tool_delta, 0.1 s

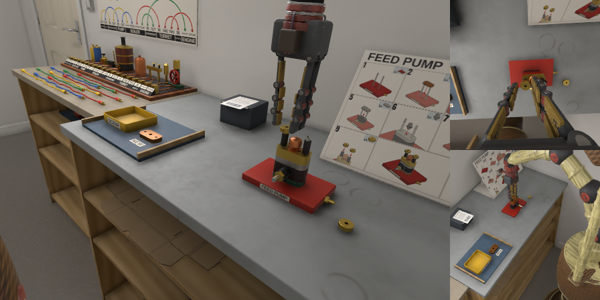R 136 184 525, 0 100 -1, 74 -1 -67, 33. Camera 1194, 3 45 89, 100 -6 0

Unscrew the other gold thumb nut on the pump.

R499500508
